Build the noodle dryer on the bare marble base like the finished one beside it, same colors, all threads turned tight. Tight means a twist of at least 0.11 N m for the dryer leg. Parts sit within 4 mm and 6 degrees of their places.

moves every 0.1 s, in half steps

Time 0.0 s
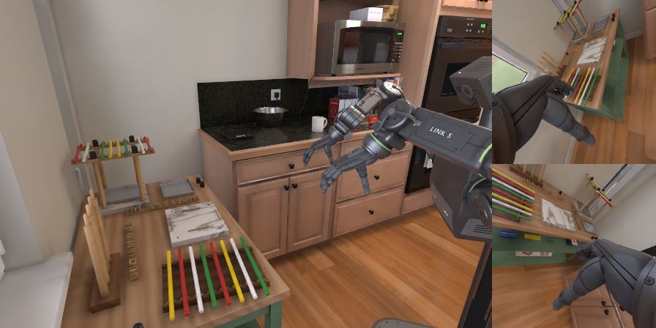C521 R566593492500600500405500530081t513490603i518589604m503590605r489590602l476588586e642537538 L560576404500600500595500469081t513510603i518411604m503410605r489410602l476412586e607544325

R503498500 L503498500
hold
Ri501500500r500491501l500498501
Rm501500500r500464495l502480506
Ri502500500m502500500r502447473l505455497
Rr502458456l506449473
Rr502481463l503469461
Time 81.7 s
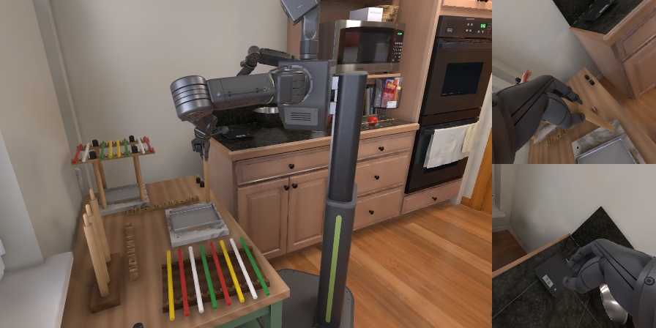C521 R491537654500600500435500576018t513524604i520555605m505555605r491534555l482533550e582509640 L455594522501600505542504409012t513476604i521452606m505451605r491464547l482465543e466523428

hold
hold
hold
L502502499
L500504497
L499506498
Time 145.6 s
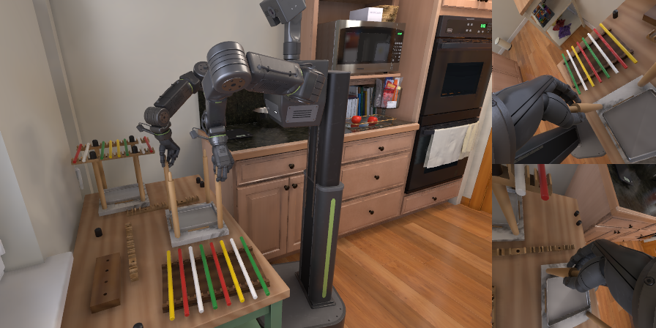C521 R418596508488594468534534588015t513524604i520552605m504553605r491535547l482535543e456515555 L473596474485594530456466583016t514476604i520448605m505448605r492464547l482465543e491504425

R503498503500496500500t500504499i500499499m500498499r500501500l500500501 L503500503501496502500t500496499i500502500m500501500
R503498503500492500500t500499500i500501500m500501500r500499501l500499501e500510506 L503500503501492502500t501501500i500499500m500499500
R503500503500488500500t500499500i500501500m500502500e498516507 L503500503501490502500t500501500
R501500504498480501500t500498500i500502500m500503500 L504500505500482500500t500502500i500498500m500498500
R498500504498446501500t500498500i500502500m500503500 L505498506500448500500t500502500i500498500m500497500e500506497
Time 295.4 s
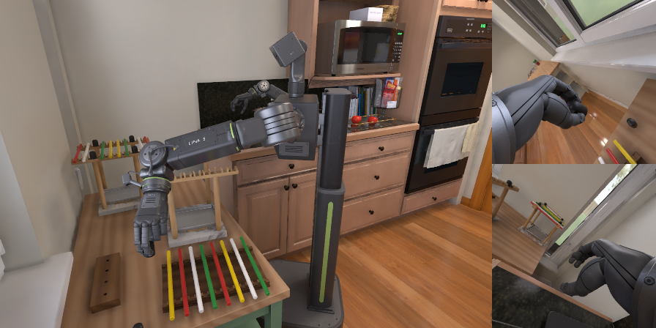C521 R486567648463592489412461473039t512513605i520564606m505565606r492534556l482533550e585572657 L446595373501599485494515599017t513477605i520448605m506447605r492465548l482465543e518537412

B504502537
B506502550
B508503560
B509504567
B510505573
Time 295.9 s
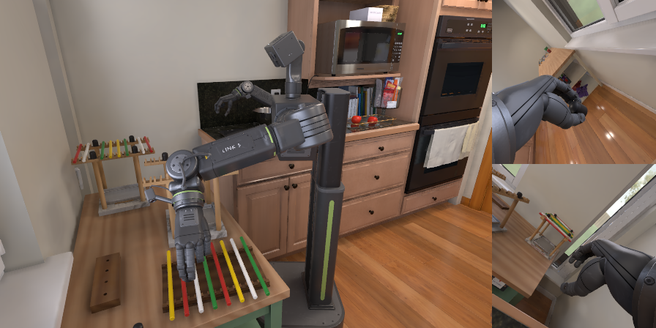C521 R461567631466592482419461457039t512513605i520564606m505565606r492534556l482533550e558572658 L475595353504599486475515596017t513477605i520448605m506447605r492465548l482465543e538537405

B510505577
B510504579
B509504577
B509504574
B509504569
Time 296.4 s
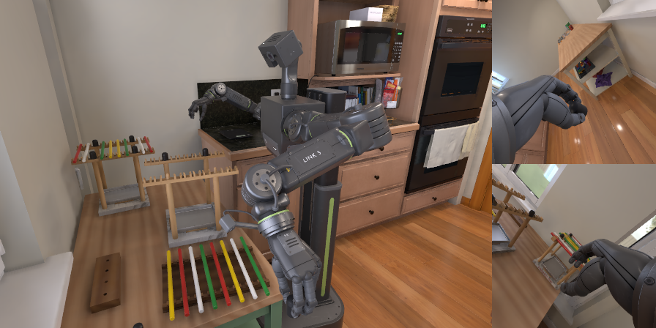C521 R432567597472592473434461436039t512513605i520564606m505565606r492534556l482533550e518572651 L523595334508599487450515585017t513477605i520448605m506447605r492465548l482465543e569537402

B508504562
B507503552
B505502541
B504501529
B502501516
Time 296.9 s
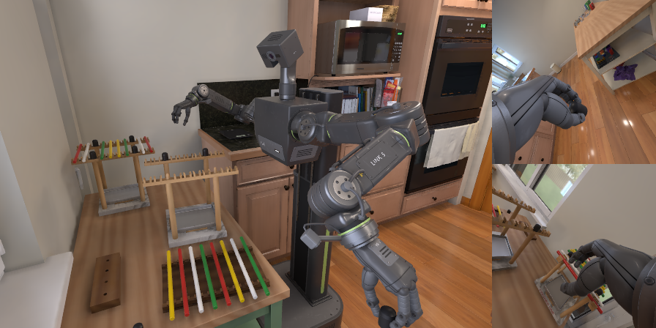C521 R420567572477592469446461425039t512513605i520564606m505565606r492534556l482533550e494572640 L555595330510599489435515575017t513477605i520448605m506447605r492465548l482465543e589537404

hold
hold
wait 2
L501498502
hold
hold
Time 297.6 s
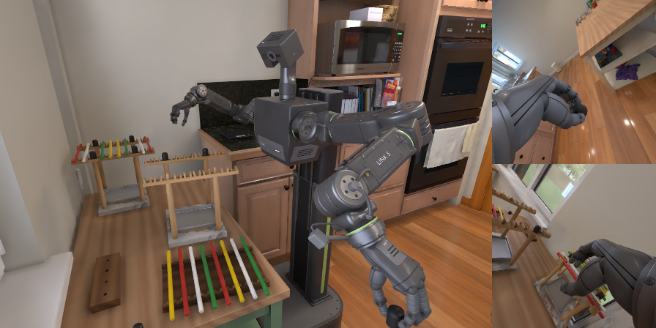C521 R419567571478592468447461425039t512513605i520564606m505565606r492534556l482533550e493572640 L557595330510599489435515574017t513477605i520448605m506447605r492465548l482465543e590537405

L490484513500508500500e501476507
L475470529500516500500e500450516
L448460557500532500500e496416529
L428458582500544500500e488394542
L409462603500556500500e482386550
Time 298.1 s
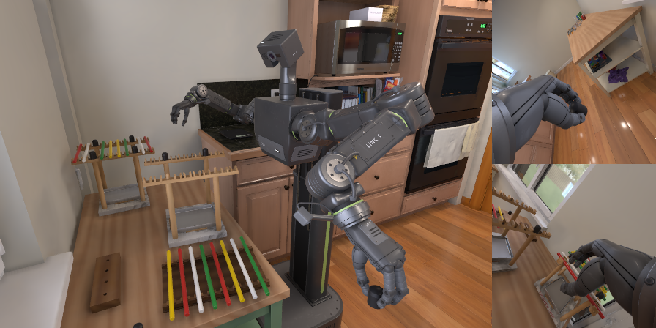C521 R419567571478592469447461425039t512513605i520564606m505565606r492534556l482533550e493572640 L549589337508599487447516584017t513477605i520448605m506447605r492465548l482465543e589525409

L400468614501564502500e489408549
L395476618503572500500e510448539
L395478618503578500500e526480531
L395480615503584500500e529492522
L397482614501586502500t501487496i499505499r500499499l500499499e523496517
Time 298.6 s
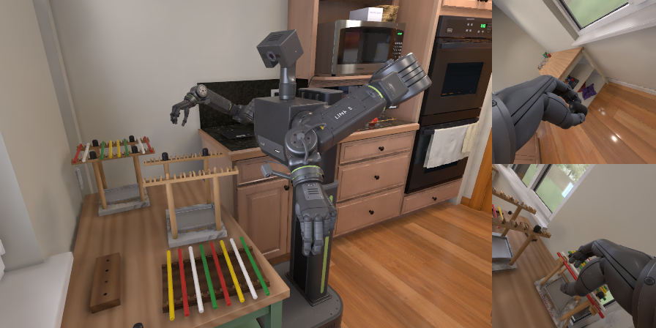C521 R419567571478592468447461425039t512513605i520564606m505565606r492534556l482533550e493572640 L526584362502599485498515599017t513477605i520448605m506447605r492465548l482465543e590513417

L397484611501586502500e516500510
L399486609501586502500e510504502
L400486608501588502500e502506496
L402486607501588502500
L404486603501588502500
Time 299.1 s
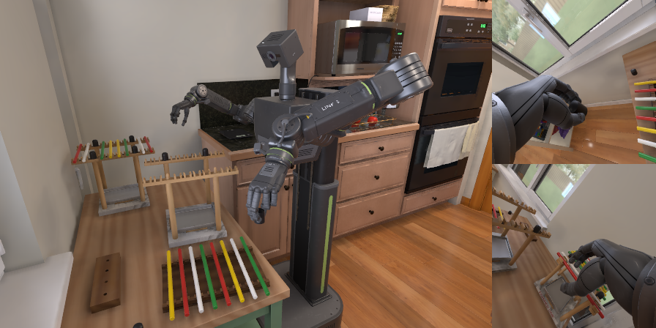C521 R419567571478592468447461425039t512513605i520564606m505565606r492534556l482533550e493572640 L504581386493599487558515580017t513476604i520448606m506447606r492464547l482464542e591513417

L404484603501588502500
L404486603501588502500e457502477
L402486604503588503500
L400486605503588503500
L396484606503588503500
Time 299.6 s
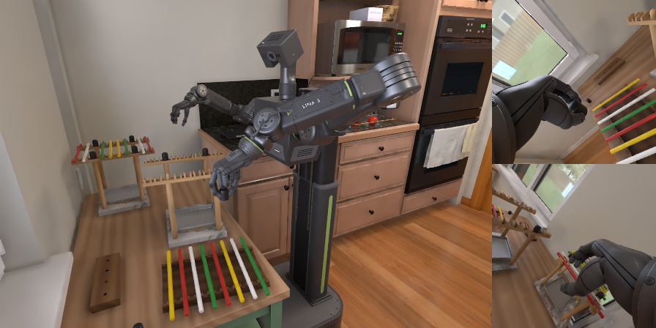C521 R419567571478592468447461425039t512513605i520564606m505565606r492534556l482533550e493572640 L482578409487599495595514528017t513476604i520448606m506447606r492464547l482464542e581513412

L393484609501588502500
L393484612503586503500
L391486613503584503500
L393488615504580505500
L391490616504576505500
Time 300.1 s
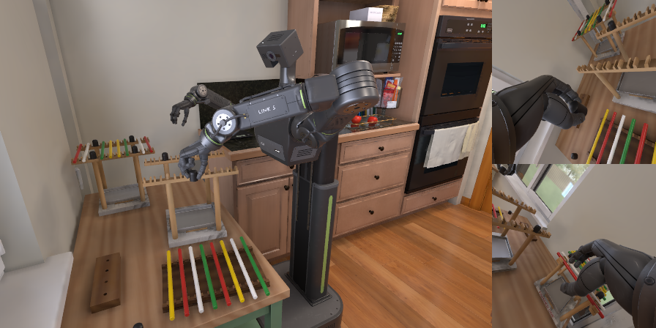C521 R419567571478592469447461425039t512513605i520564606m505565606r492534556l482533550e493572640 L459576433488599503593513466017t513476604i520448606m506447606r492464547l482464542e555517405

L391494616504570505500
L394500613503562503500
L402508604503552503500
L425516582503534503500
L450522555
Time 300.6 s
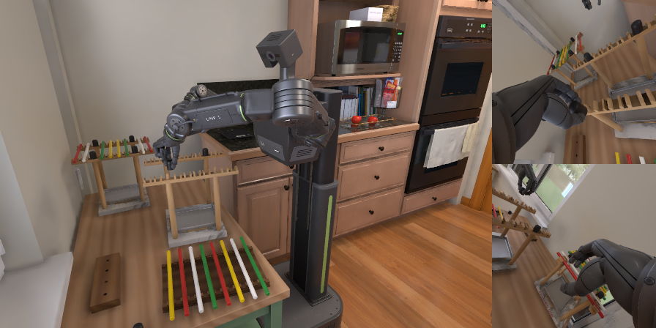C521 R419567571478592468447461425039t512513605i520564606m505565606r492534556l482533550e493572640 L438576455490599509572513431017t513476604i520448606m506447606r492464547l482464542e525525409

L475518529503506503500
hold
hold
hold
hold
hold
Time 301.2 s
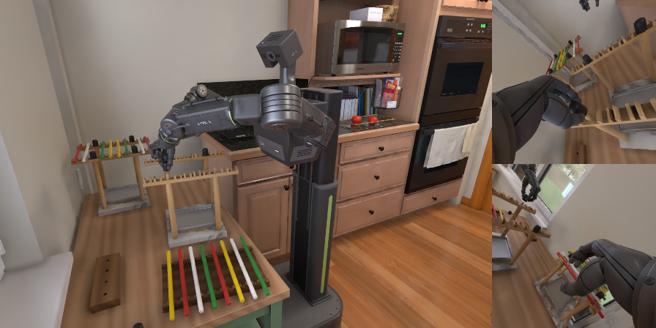C521 R419567571478592468447461425039t512513605i520564606m505565606r492534556l482533550e493572640 L433579460490599511568515428017t513476604i520448606m506447606r492464547l482464542e520527411

hold
L505498496
hold
hold
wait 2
L503506497497500497500
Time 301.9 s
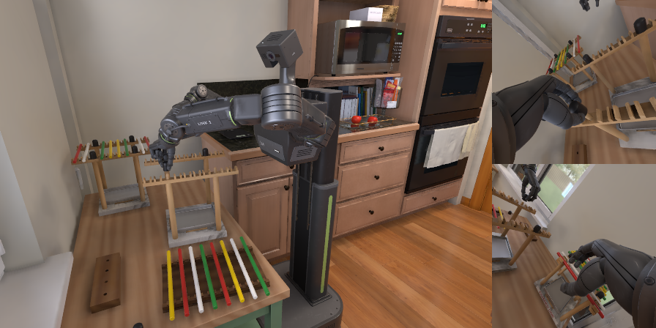C521 R419567571478592468447461425039t512513605i520564606m505565606r492534556l482533550e493572640 L433579460490599511568515428017t513476604i520448606m506447606r492464547l482464542e520527411

L503514497495500494500
L502524499
L503528500
L503532500
L504530499
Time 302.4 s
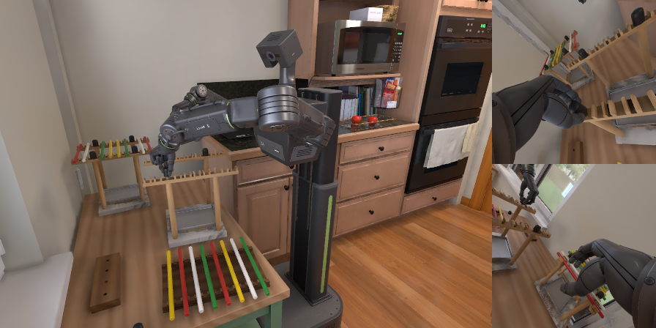C521 R419567571478592468447461425039t512513605i520564606m505565606r492534556l482533550e493572640 L433584460492599508568511428017t513476604i520448606m506447606r492464547l482464542e519528411

L504520499
hold
hold
hold
Lt501494499i499503499m500503499
Lt501500500i500499500m500501500
